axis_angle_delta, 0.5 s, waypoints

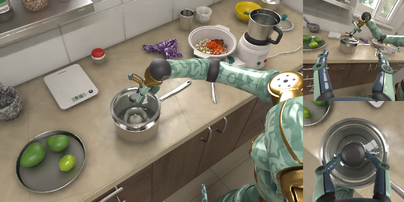R 486 -177 167, 47 -2 -88, -3 -100 0, 32, tips 0 -23 96, 0 21 96. L 293 158 245, 48 -87 -7, -85 -49 21, 83, tips 0 50 96, 0 -49 97. Camera 329 394 875, 11 -62 -78, -98 -18 0

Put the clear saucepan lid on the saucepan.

right position: 0.0 0.0 -2.9; rotation: 0.35 -0.60 -0.72 0.1; gripper: 1.8; thumb: 0.0 2.7 -1.2; index: 0.0 -3.8 -2.3
left position: 0.0 -0.1 0.0
